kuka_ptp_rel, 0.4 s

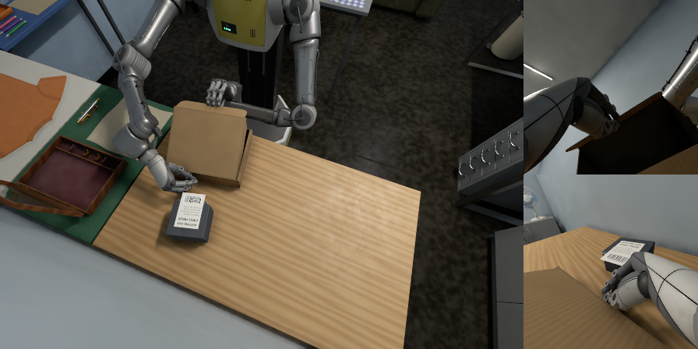R joints 67 25 -50 67 92 -51 21, 760 65 45, -35 57 -74, 85 52 0, 0, tips 18 44 134, 25 55 135, 7 54 135, -11 55 132. L joints 36 26 -79 110 -93 -96 87, 497 36 145, 99 14 8, 8 1 -100, 0, tips 17 -41 134, 25 -57 135, 7 -57 135, -12 -57 132. Torso joints 581. Base. Camera 996 400 812, -40 -13 -90, -34 94 1

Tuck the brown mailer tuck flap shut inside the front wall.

R: PTP_REL {A1 -0.06, A2 0.19, A3 -0.03, A4 0.43, A5 -0.11, A6 0.01, A7 0.32}
L: PTP_REL {A1 -0.27, A2 -0.53, A3 0.13, A4 -1.23, A5 -0.77, A6 -0.67, A7 0.12}
L: SET_middle({middle_x 0.6, middle_y -0.6, middle_z 1.4})
